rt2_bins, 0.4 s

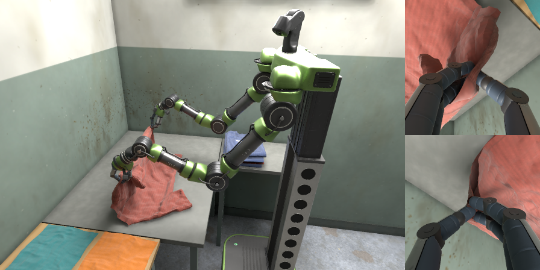R 771 -362 1043, 39 18 -90, -74 64 -19, 0, tips 0 -4 144, 12 4 146, -12 7 146. L 743 227 1043, 29 -22 -93, 89 43 17, 0, tips 0 6 145, 12 -6 147, -12 -6 147. Base. Camera 266 1110 1760, 10 -88 -46, -99 -12 2

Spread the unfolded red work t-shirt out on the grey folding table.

0 142 128 115 126 131 128 255 128 128 128 128 128 128 128 128 128 141 127 115 131 133 127 255 128 128 128 128 128 128 128 128 128 128 128 128
